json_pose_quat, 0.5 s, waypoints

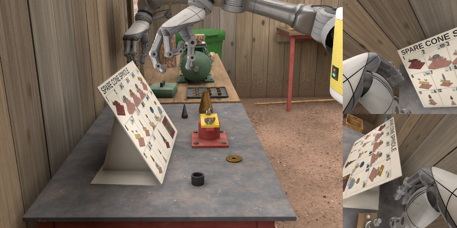R 766 -258 250, 0 0 -100, 51 86 0, 35, tips 14 25 134, 26 76 136, 7 77 135, -11 43 71. L 621 189 307, 0 -1 -100, -94 -35 1, 54, tips 13 -16 134, 25 -86 136, 7 -86 135, -11 -44 72. Base. Camera 593 1168 474, 4 -96 -29, -100 -3 -3
{"right": {"position": [0.766, -0.258, 0.250], "rotation": [0.002, -0.264, -0.965, -0.001], "gripper": 0.035, "thumb": [0.014, 0.025, 0.134], "index": [0.026, 0.076, 0.136], "middle": [0.007, 0.077, 0.135], "ring": [-0.011, 0.043, 0.071]}, "left": {"position": [0.621, 0.189, 0.307], "rotation": [0.003, 0.822, -0.569, 0.000], "gripper": 0.054, "thumb": [0.013, -0.016, 0.134], "index": [0.025, -0.086, 0.136], "middle": [0.007, -0.086, 0.135], "ring": [-0.011, -0.044, 0.072]}, "base": [0.000, 0.000, 0.000]}

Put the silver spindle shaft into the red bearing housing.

{"right": {"position": [0.768, -0.259, 0.167], "rotation": [0.001, -0.264, -0.965, -0.002], "gripper": 0.040, "thumb": [0.014, 0.022, 0.134], "index": [0.026, 0.079, 0.136], "middle": [0.007, 0.078, 0.135], "ring": [-0.011, 0.044, 0.071]}, "left": {"position": [0.621, 0.189, 0.308], "middle": [0.007, -0.087, 0.135], "ring": [-0.011, -0.043, 0.071]}}
